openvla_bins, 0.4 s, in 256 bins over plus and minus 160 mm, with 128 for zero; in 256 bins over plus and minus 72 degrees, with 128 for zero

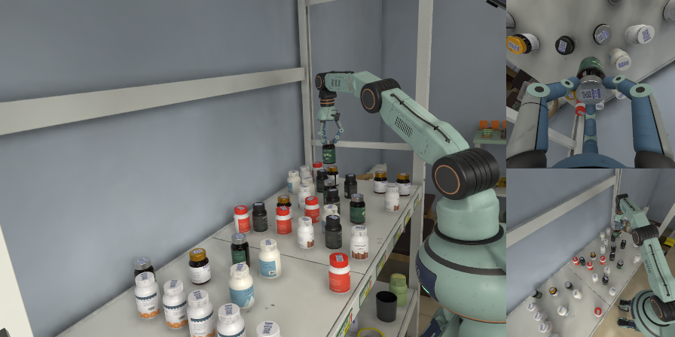R 327 -122 1580, 9 96 27, -96 1 28, 40, tips 0 -27 146, 24 15 146, -24 14 146. Base. Camera 601, -8 -96 -27

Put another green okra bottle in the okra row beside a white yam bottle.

48 150 94 123 70 112 44 128 128 128 129 127 128 127 129 128 128 128 128
